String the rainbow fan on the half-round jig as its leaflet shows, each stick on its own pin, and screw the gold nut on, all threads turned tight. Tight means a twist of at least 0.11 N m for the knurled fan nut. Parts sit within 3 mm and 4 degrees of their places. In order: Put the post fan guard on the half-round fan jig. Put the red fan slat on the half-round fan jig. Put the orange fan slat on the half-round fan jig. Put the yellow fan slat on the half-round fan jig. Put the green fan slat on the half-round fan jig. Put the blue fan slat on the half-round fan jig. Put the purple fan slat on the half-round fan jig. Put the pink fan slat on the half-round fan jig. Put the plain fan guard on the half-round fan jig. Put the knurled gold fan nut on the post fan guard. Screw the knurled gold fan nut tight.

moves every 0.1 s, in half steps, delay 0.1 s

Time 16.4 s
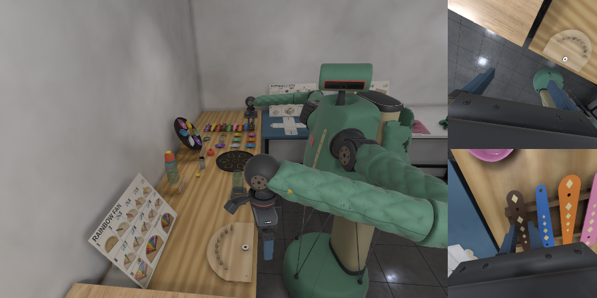C528 R541727767500600500401500513024e661661731 L517642379500600500490500600110e636616350

R500472500
R502480500
R502488498
R502492498
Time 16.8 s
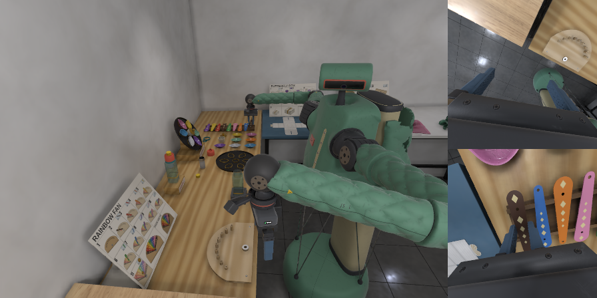C528 R541723767500600500401500513024e661662730 L517642379500600500490500600110e636616350

hold
hold
hold
R499484494500498500500
R497468485500494500500
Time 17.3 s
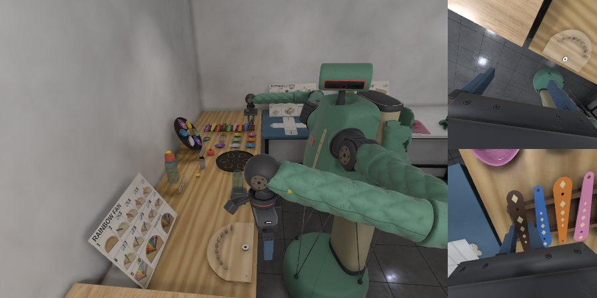C528 R541722767500600500401500513024e661661730 L517642379500600500490500600110e636616350

R492456463500488500500e498498502
R485450439500480500500e496504501
R479444413500470500500e489498504
R472442395500464500500e484490507
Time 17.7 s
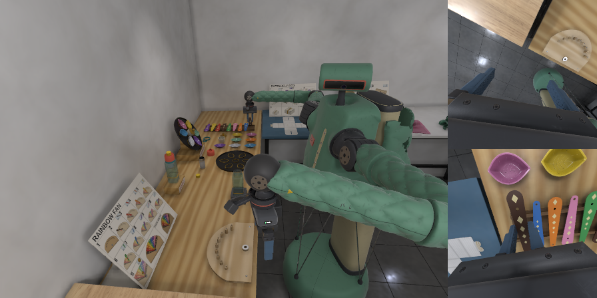C528 R538713757500600500400500501024e661661731 L517642379500600500490500600110e636616350

R467442382500458500500e473488510
R467444374498452500500e464488512
R465448373498448500500e456488515
R463452373498446500500e447486517
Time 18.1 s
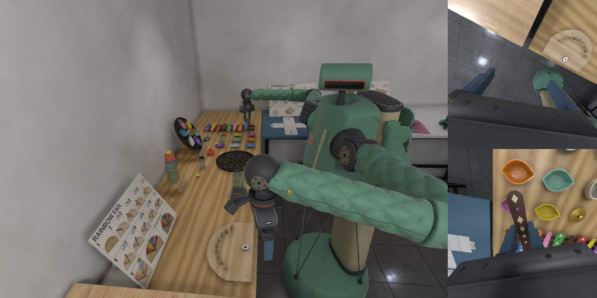C528 R530701731500600501405500468024e657659732 L517642379500600500490500600110e636616350

R461454372498444500500e434486518
R460454370498440500500e420482519
R460460370498438500500e412476517
R460464370500436500500e402476515
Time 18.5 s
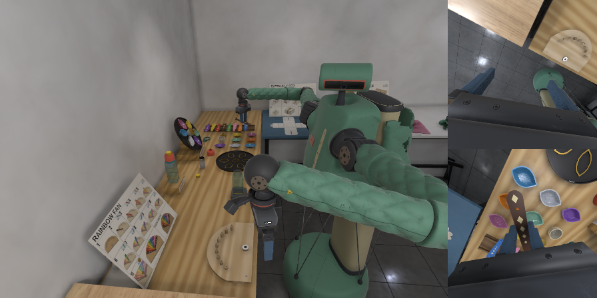C528 R521692703500600500427500431024e643656736 L517642379500600500490500600110e636617350

R457468371500434502500e396468514
R456474369498430500500e385466511
R456478367498428500500
R454480369498428500500
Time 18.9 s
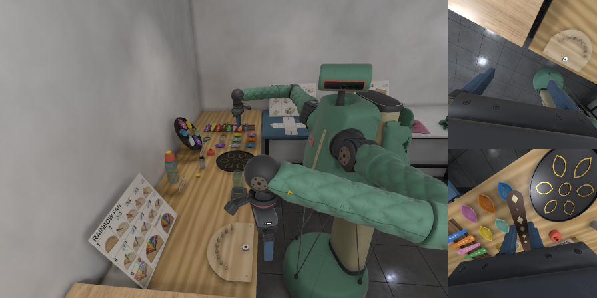C528 R511686675500600500470501405024e622650739 L517642379500600500490500600110e636617350

R456488367498426500500
R460490368498426502500
R464492367500424502500
R467496365500424502500e355458459
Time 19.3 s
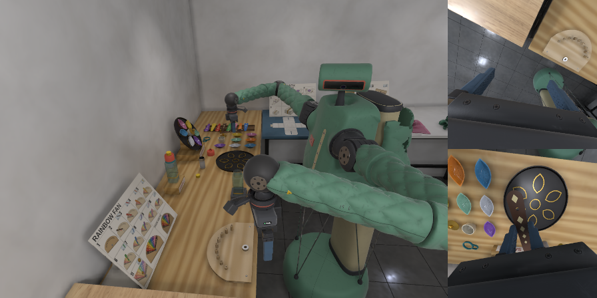C528 R501684646500600500526500404024e593641737 L517642379500600500490500600110e636617350

R473498367498424500500e358456449
R479496364498422500500e358460439
R488498364498422500500e364464432
R494498365498422502500e370466423
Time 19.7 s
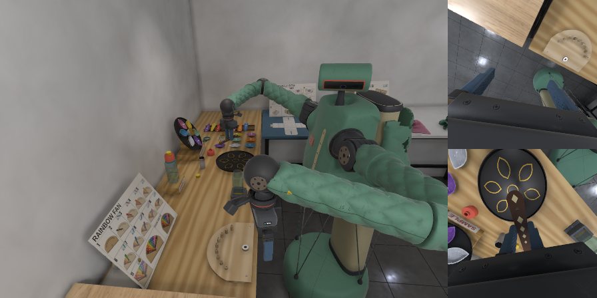C528 R495683616500600501576500435024e562632727 L517642378500600500490500600110e636617350

R500496365498422502500e372470414
R507496360498420500500e371472401
R512496363498422500500e380480397
R514494364498420500500e384480386
